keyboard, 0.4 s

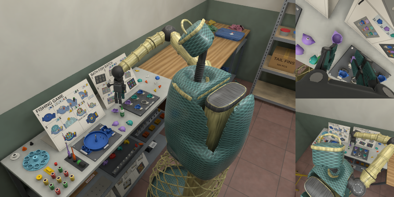R -175 1035 1325, 1 100 0, 22 0 98, 53. Camera 1137, 2 61 79, 100 -3 0

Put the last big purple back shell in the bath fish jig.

> a41 f30 s26 q4
